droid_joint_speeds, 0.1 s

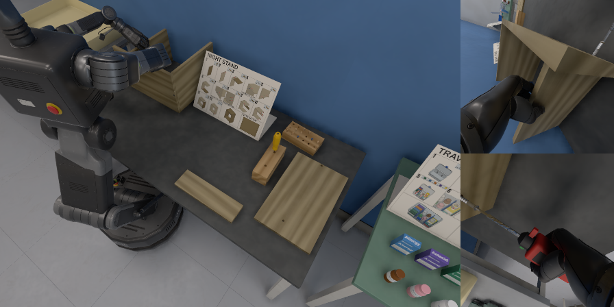R joints 64 1 -119 91 23 -40 -119, 335 195 96, 39 88 -27, -8 -25 -96, 1, tips 15 31 121, 22 54 123, 5 39 116, -12 49 119, -27 71 108. L joints 60 13 -54 46 89 -67 -114, 612 50 184, 48 -18 -86, 48 87 8, 9, tips 16 -35 124, 21 -60 125, 1 -57 125, -12 -55 121, -28 -56 109. Torso joints 378. Base. Camera -524 -725 1050, 55 14 -83, 24 -97 0

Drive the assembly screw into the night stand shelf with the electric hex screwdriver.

[0.00, 0.00, 0.00, 0.00, 0.00, 0.00, 0.00, 1.00, 0.000, 0.000, 0.000, 0.000, 0.000, 0.000, 0.000, 0.000, 0.000, 0.000, 0.000, 0.000, 0.000, 0.000, 0.000, -0.02, 0.02, 0.00, 0.06, -0.03, 0.05, 0.08, 1.00, 0.000, 0.000, 0.000, 0.000, 0.000, 0.000, 0.000, 0.000, 0.000, 0.000, 0.000, 0.000, 0.000, 0.000, 0.000, 0.000, 0.000, 0.000, 0.00]
